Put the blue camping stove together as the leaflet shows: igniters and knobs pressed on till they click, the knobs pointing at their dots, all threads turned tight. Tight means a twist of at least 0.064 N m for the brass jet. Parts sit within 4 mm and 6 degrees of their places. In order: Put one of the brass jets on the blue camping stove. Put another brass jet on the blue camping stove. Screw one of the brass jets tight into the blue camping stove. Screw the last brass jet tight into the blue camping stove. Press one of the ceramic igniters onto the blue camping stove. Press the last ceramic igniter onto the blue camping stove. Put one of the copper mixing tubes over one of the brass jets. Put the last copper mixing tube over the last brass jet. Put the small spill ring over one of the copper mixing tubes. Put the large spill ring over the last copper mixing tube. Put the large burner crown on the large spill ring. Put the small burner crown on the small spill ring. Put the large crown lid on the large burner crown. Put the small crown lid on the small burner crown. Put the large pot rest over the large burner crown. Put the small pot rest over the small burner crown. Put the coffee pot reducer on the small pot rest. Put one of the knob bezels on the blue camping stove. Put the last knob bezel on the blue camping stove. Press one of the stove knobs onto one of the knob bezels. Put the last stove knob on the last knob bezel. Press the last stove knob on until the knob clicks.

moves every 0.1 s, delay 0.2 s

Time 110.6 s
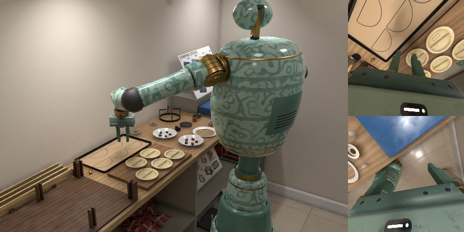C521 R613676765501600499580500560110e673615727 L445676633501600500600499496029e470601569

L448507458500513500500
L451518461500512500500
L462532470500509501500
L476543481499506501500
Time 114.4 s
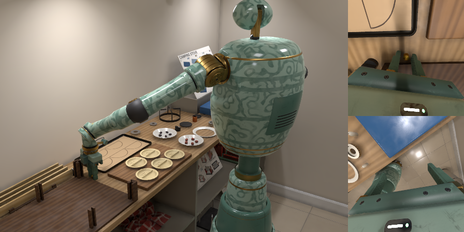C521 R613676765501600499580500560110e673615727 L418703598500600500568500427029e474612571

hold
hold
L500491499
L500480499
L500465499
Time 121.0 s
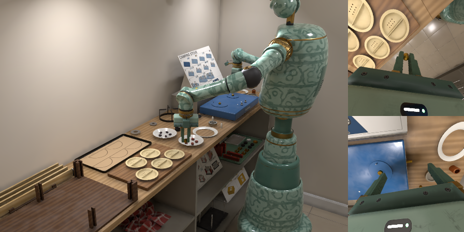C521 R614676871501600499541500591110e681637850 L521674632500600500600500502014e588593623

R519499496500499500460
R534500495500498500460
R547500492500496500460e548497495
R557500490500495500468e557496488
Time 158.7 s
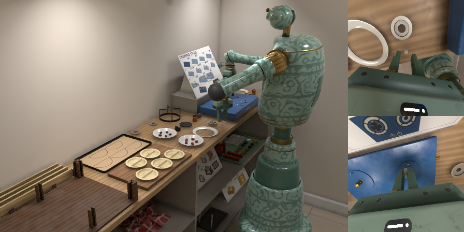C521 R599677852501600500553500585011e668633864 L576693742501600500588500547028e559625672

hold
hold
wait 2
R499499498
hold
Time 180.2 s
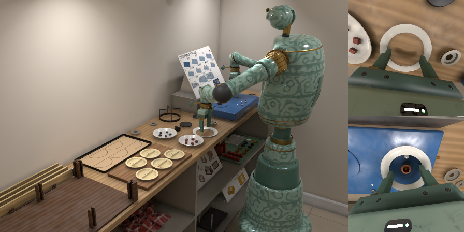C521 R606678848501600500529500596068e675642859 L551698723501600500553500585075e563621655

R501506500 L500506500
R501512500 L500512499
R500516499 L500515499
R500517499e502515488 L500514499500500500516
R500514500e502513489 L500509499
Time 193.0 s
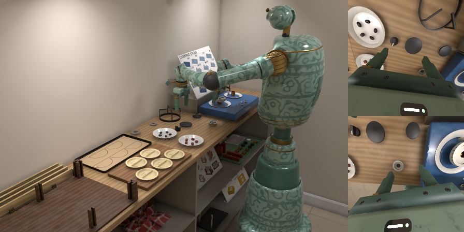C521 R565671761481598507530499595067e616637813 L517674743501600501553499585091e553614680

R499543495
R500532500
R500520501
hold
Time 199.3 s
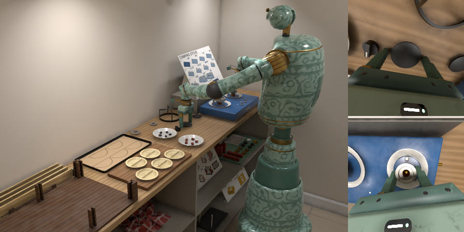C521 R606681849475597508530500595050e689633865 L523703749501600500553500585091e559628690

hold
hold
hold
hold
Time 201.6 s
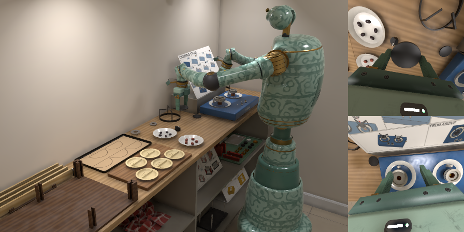C521 R574660816469594515542499591071e643634854 L516674743500600500553500585075e553614681

R455503452501506504500e459501451
R455508454501505504500
R460522458501504504500
R466537465501504504500
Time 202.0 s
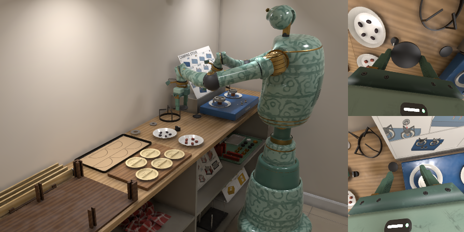C521 R554661796466592520549499587071e624634835 L516674742500600500553500585075e553614681

R477548476
R488552487500501502500
R496549496
R500545500
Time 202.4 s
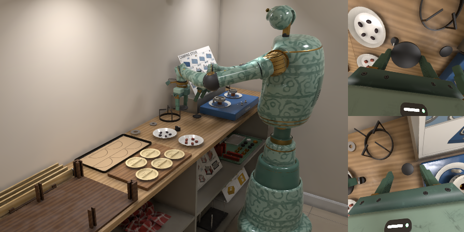C521 R542676784464590524554499584071e616636817 L516674742500600500553500585075e553614681

R501537501e506507498
R502529501
R501518501
hold
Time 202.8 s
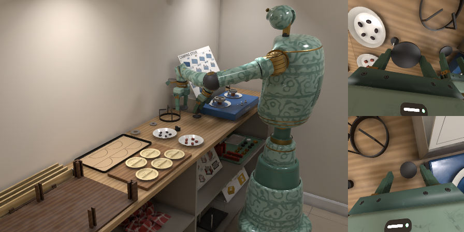C521 R541693783463590524554499584071e618640814 L516674742500600500553500585075e553614681

hold
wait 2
R501500500
hold
hold
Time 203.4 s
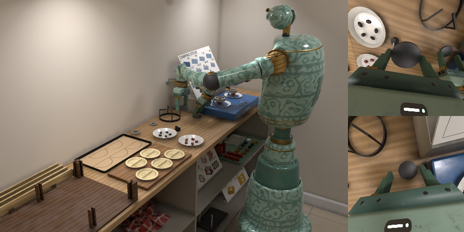C521 R541697783463590524554500584071e619641813 L516674742500600500553500585075e553614681

R501499500
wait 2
R500505503
R499510505501500499500
R499513504
R500512501
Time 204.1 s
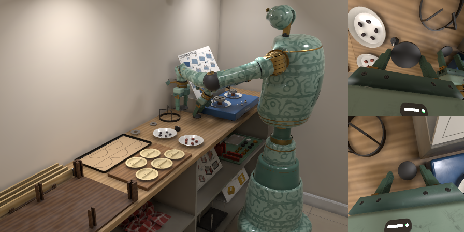C521 R541698784463590524554500584071e619641813 L516674742500600500553500585075e553614681

R501509499
R501505499
hold
hold
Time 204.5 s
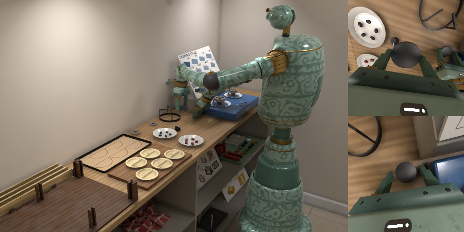C521 R541702785464590525554498584071e619642812 L516674742500600500553500585075e553614681

R500499500499500500474
hold
hold
R501500500
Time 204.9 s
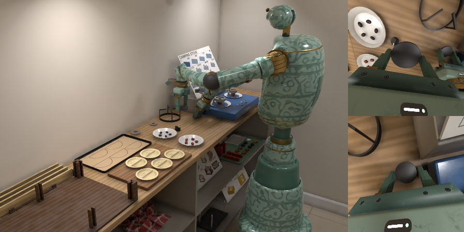C521 R541703785464590524554499584055e619642812 L516674742500600500553500585075e553614681

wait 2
R501492500
R501481500
R500467500
R502457501e495490511 L501498501
R506448506501498500500e497489519 L506495505
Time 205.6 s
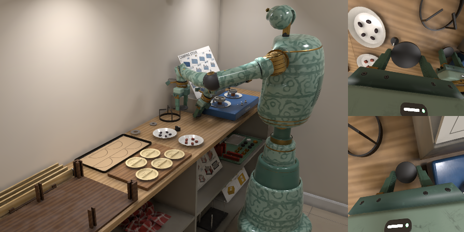C521 R541699785464590524554499584054e619642813 L516674743500600500553500585075e553614681

R513444513501496500500e501490526 L513492511
R524450525500492500500 L524493523
R534462534500489500500 L535496533
R541479541500486500500 L544499542
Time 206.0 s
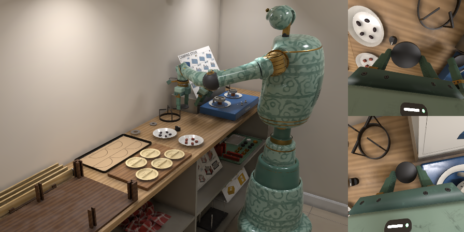C521 R543679787463590523551499586054e619638820 L519672745500600500553500585075e553613681

R544491544501485499500 L549499547
R545498545501485499500 L551499548
R546499544500485499500 L552499548
R547500545500484499500 L552499549
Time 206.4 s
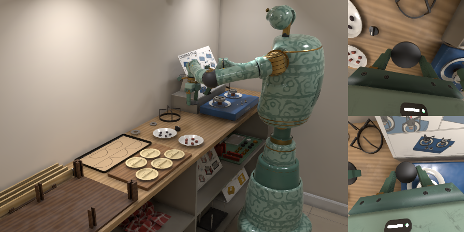C521 R559669802459590515534500594054e632638842 L535672761500600499553501585075e553613691

R547500545500484499500 L551499548
R548500545500484500500 L552499549
R548500544500484500500 L551499548500500500500
R547500544501484500500 L546499543
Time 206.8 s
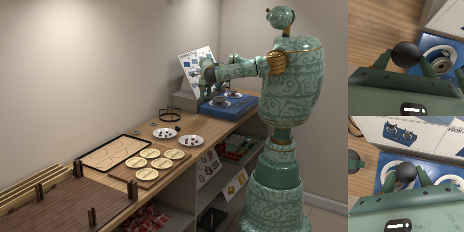C521 R577669821457590505512500599054e657635860 L556672782500600499553501585075e556613710

R545500543501485499500 L539499537
R540502537500487499500 L526502525
R532504530500489500500 L515506515
R520508520500492500500 L506505506
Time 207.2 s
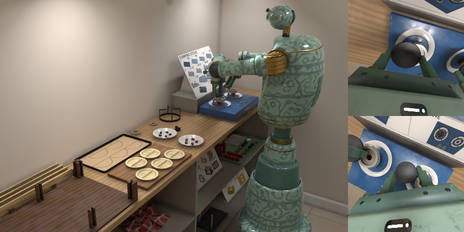C521 R597669840457590496489500599054e686622871 L575672801500600499553501585075e565612730

R509512509 L502501501
R503509502
hold
hold
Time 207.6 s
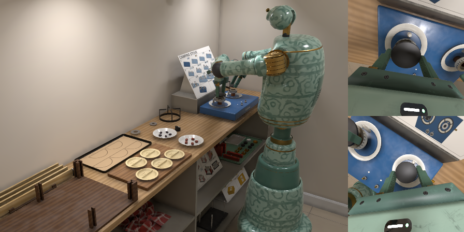C521 R606672849458590490478500598054e698611872 L579673805500600499553501585075e568613734

hold
hold
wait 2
R499499499
hold
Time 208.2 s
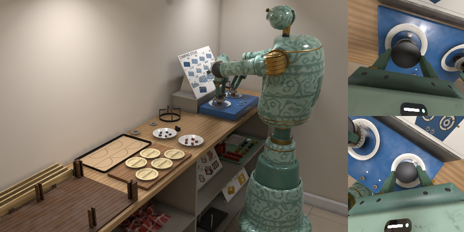C521 R606673849458590491478500598054e698612872 L579673805500600499553501585075e568613734

R500500499
hold
hold
R501504500 L501504500
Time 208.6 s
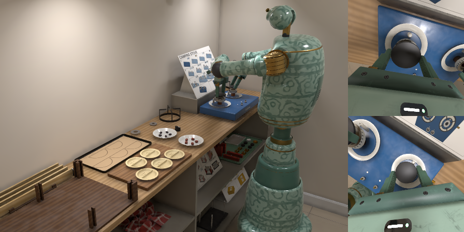C521 R606673849458590491478500598054e697612872 L579673805500600499553501585075e568613734

R501508500 L500508500500501500500
R501509499 L500509500
R501507499 L500507500
R501506499 L501506499
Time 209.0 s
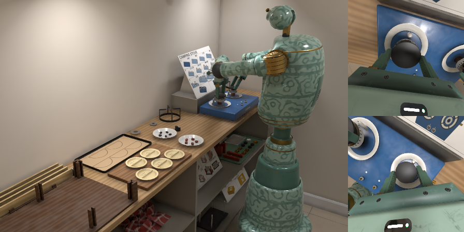C521 R606675849458590491478500598054e697613872 L579675805500600499553501585075e568614734

R500506500 L501506499
hold
hold
L500500500
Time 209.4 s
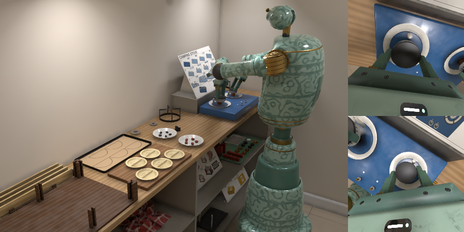C521 R606678848458590491478500598054e697614871 L579678805500600499554501584075e569616734

hold
R501501499500500500513 L500501500500500501512
hold
hold
hold
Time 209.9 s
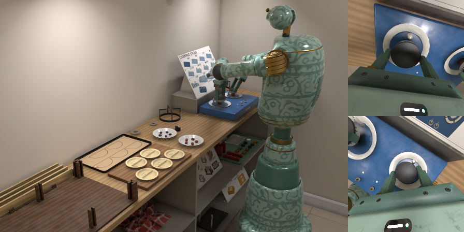C521 R606678848458590491478500598060e697614871 L579679805500600499554501584087e569616734

R500498500 L500497499
R500491501 L500490499
R499482503500501500500 L496481498501501500500
R499472511500507499500 L484474492502505502500
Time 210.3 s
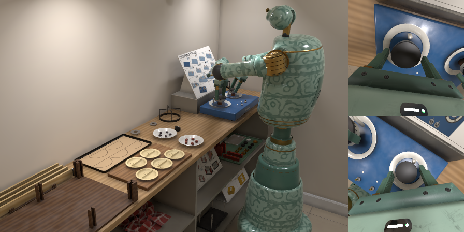C521 R606678848458590491478500598067e697614871 L579678805499600499554501584087e569616734

R498467522501515498460 L468472484503509504460
R495475538500525497460 L453482476505513506460
R493487551500533496471 L442493471507516507460e478508454
R493496557499538496500 L437499469508518508468
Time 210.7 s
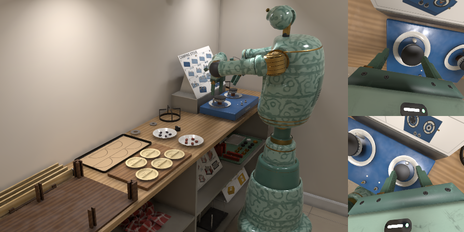C521 R605666855459591497493500600037e698610872 L570668800495600503561500579072e564611729

R494498558499539496500 L436500469508518508500
R495500558498539496500 L437500469508518507500
R495500557498538496500 L438499470509518506500
R495501557498539496500 L438499470510518506500
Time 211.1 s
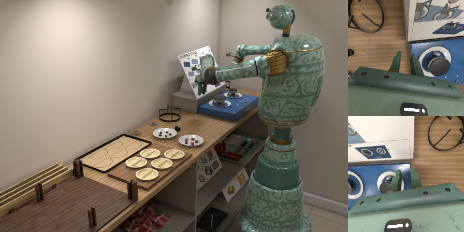C521 R602664879468593516545500589023e693611873 L544668787487598517579500561024e556614708

R495502556498538497500 L439499470510518506500
R495511554497537498500 L440502470510518505500
R495521551497535498500 L442508472510518504500
R496532535498526498500 L456523479508514503500
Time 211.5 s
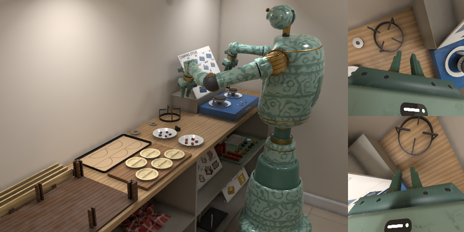C521 R600665902484596525585500552023e680616873 L518667774486593534592499539024e555619691

R498538520500515499500 L472535487505509502500
R500533509501507500500 L488534494
R501524503 L496524498501501501500
R501512500 L501512501
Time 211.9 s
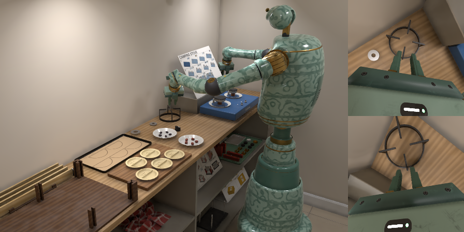C521 R598678915495597525598499522023e666622870 L502678766491589545598499522024e556623688

hold
R500500500
R500500500500500500500
hold
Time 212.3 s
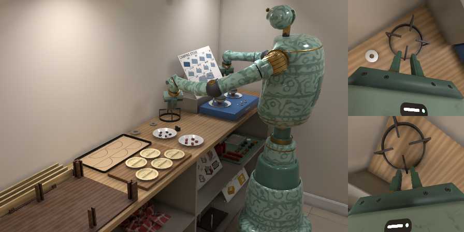C521 R598683916495596526598500521023e665624869 L501683766490588546598500522024e558626689

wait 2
R501507500 L500508500
R501515500 L500517500
R501520500500499500500 L500521500
R500517500 L500518500
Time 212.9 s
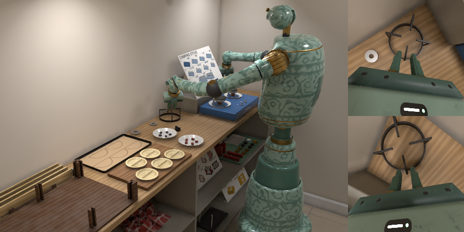C521 R598685916495597526598499521023e665624868 L501685766490588546598500522024e558627690

R500511500 L501513499
R500505499 L501506499
hold
hold
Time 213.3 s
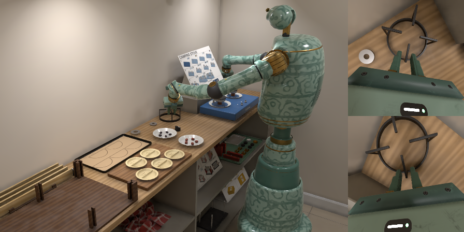C521 R598691916495597526598500522023e663627867 L501692766490588546598500522024e559629692

R501500500499500500476 L501499500500500500476
L500500500
R500499500500500500500 L500500500
hold
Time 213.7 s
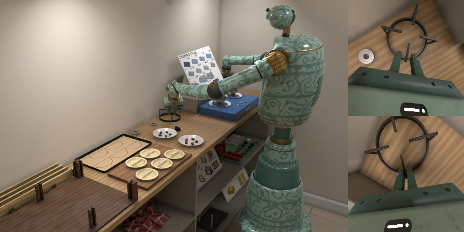C521 R598692916495597525598500522004e663627867 L501692766490588546598500522010e559630692

hold
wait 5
R501490500 L501491500
R501479500 L501480499
R501463501 L500464500
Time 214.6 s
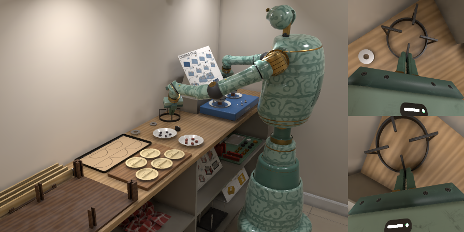C521 R598692916495597525598500522004e663627867 L501692766490588546598500522005e559630693

R501450500 L501451499
R502440499501499500500 L501441499
R505434496501496500500 L502434499
R516437488500489500500 L510433500501498500500e489470486
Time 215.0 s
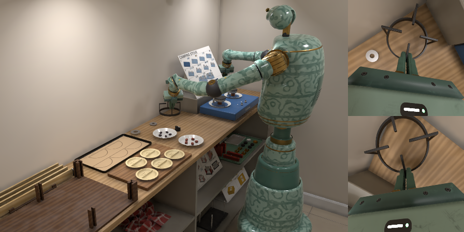C521 R599678916495597525598500522004e666622869 L502679766490589545598500522005e557625689

R528445479500482500500 L521436500501496500500
R540462469500474500500 L538448499500493500500
R548478461500467500500 L553462499500491500500
R550491455500463499500 L563480499500490499500
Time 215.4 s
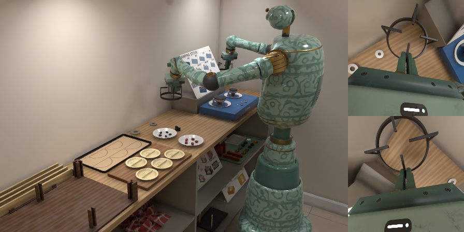C521 R604654912491597524593500536004e676613874 L505653766488589545597500525005e553614682

R547497452500462499500 L566492500501489499500
R537500448499461499500 L568499500501488499500
R525499446499460499500e532457483 L567500502501488499500
R509500444499459499500 L565500511500487499500
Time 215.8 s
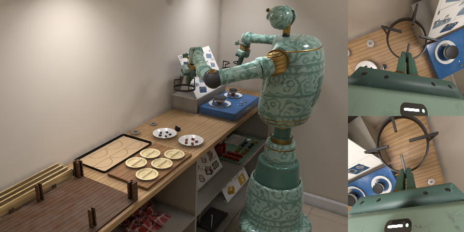C521 R624648895480596517564499577004e705595872 L529643766481589542592501539005e553609673

R495500444499460500500 L560499522500487499500
R479500443499460500500 L550499531500489499500
R467499443500461501500 L537499534501491500500
R459499442500461501500 L525499528501493500500
